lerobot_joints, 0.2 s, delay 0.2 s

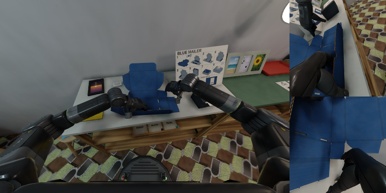R joints 58 44 -64 100 48 -64 -10, 541 -197 868, 26 -35 -90, 58 80 -15, 71, tips 15 -12 123, 11 103 124, 6 44 74, -10 40 66, -22 39 60. L joints 51 36 -65 112 55 -65 4, 405 44 840, -1 5 -100, -48 88 5, 78, tips 15 0 125, 21 -93 126, 4 -93 125, -12 -94 122, -28 -95 107. Torso joints 299. Base. Head 0 48. Camera 85 -1 1386, 64 0 -77, 0 -100 0
{"right_j1.pos": 58.5, "right_j2.pos": 43.8, "right_j3.pos": -64.5, "right_j4.pos": 99.8, "right_j5.pos": 47.5, "right_j6.pos": -63.7, "right_j7.pos": -10.3, "right_grip.pos": 74, "right_thumb_x.pos": 15.2, "right_thumb_y.pos": -12.4, "right_thumb_z.pos": 122.8, "right_index_x.pos": 11.0, "right_index_y.pos": 102.7, "right_index_z.pos": 124.1, "right_middle_x.pos": 6.0, "right_middle_y.pos": 43.6, "right_middle_z.pos": 74.3, "right_ring_x.pos": -10.1, "right_ring_y.pos": 40.1, "right_ring_z.pos": 66.5, "right_little_x.pos": -21.6, "right_little_y.pos": 38.9, "right_little_z.pos": 59.8, "left_j1.pos": 50.6, "left_j2.pos": 36.0, "left_j3.pos": -65.5, "left_j4.pos": 111.5, "left_j5.pos": 55.5, "left_j6.pos": -65.1, "left_j7.pos": 4.4, "left_grip.pos": 81, "left_thumb_x.pos": 15.0, "left_thumb_y.pos": 0.4, "left_thumb_z.pos": 124.5, "left_index_x.pos": 20.9, "left_index_y.pos": -93.0, "left_index_z.pos": 125.5, "left_middle_x.pos": 4.1, "left_middle_y.pos": -92.7, "left_middle_z.pos": 125.1, "left_ring_x.pos": -12.4, "left_ring_y.pos": -94.3, "left_ring_z.pos": 121.7, "left_little_x.pos": -28.0, "left_little_y.pos": -95.2, "left_little_z.pos": 107.0, "t1.pos": 299.0, "forward.pos": 0.0, "left.pos": 0.0, "turn_left.pos": 0.0, "pan.pos": 0.1, "tilt.pos": 48.1}

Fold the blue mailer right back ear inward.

{"right_j1.pos": 59.4, "right_j2.pos": 39.9, "right_j3.pos": -65.4, "right_j4.pos": 107.3, "right_j5.pos": 43.9, "right_j6.pos": -72.0, "right_j7.pos": -2.6, "right_grip.pos": 76, "right_thumb_x.pos": 14.9, "right_thumb_y.pos": -11.9, "right_thumb_z.pos": 122.9, "right_index_x.pos": 19.5, "right_index_y.pos": 108.2, "right_index_z.pos": 122.9, "right_middle_x.pos": 6.0, "right_middle_y.pos": 43.6, "right_middle_z.pos": 74.2, "right_ring_x.pos": -10.0, "right_ring_y.pos": 39.9, "right_ring_z.pos": 67.2, "right_little_x.pos": -21.3, "right_little_y.pos": 38.9, "right_little_z.pos": 59.7, "left_j1.pos": 50.9, "left_j2.pos": 35.2, "left_j3.pos": -66.2, "left_j4.pos": 110.1, "left_j5.pos": 56.1, "left_j6.pos": -66.1, "left_j7.pos": 3.9, "left_grip.pos": 86, "left_thumb_x.pos": 14.6, "left_thumb_y.pos": -0.5, "left_thumb_z.pos": 124.8, "left_index_x.pos": 21.0, "left_index_y.pos": -93.1, "left_index_z.pos": 125.5, "left_middle_x.pos": 3.4, "left_middle_y.pos": -104.1, "left_middle_z.pos": 126.2, "left_ring_x.pos": -12.5, "left_ring_y.pos": -94.1, "left_ring_z.pos": 121.7, "left_little_x.pos": -27.9, "left_little_y.pos": -95.2, "left_little_z.pos": 107.3, "t1.pos": 298.4, "forward.pos": -0.1, "left.pos": 0.1, "turn_left.pos": 0.0, "pan.pos": 0.2, "tilt.pos": 48.0}
